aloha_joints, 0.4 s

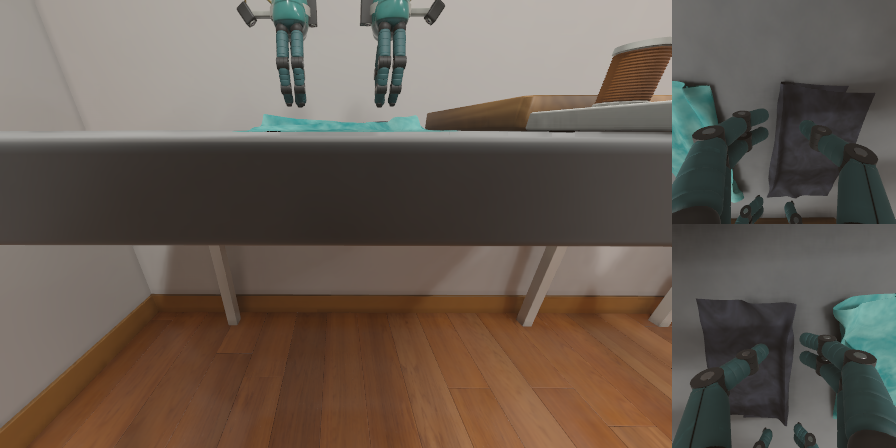R joints 135 45 -74 65 -83 101 50, 640 -84 57, 4 0 -100, -100 -1 -4, 34, tips 0 -26 145, 12 25 147, -12 25 147. L joints 134 42 -72 60 -84 101 49, 647 72 58, 4 -2 -100, 100 0 4, 34, tips 0 26 145, 12 -25 147, -12 -25 147. Torso joints 243. Base. Head 0 23. Camera 176 0 3, 92 0 -39, 0 -100 0
[2.343, 0.737, -1.255, 1.049, -1.474, 1.763, 0.853, 0.27, 0.000, 0.026, 0.145, 0.012, -0.025, 0.147, -0.012, -0.025, 0.147, 2.350, 0.787, -1.287, 1.126, -1.452, 1.756, 0.865, 0.27, 0.000, -0.026, 0.145, 0.012, 0.025, 0.147, -0.012, 0.025, 0.147, 0.243, 0.000, 0.000, 0.000, 0.002, 0.400]

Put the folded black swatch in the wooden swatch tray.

[2.338, 0.731, -1.258, 1.041, -1.476, 1.762, 0.849, 0.27, 0.000, 0.026, 0.145, 0.012, -0.025, 0.147, -0.012, -0.025, 0.147, 2.343, 0.781, -1.288, 1.119, -1.450, 1.755, 0.872, 0.27, 0.000, -0.026, 0.146, 0.012, 0.025, 0.147, -0.012, 0.025, 0.147, 0.243, 0.000, 0.000, 0.000, 0.001, 0.400]
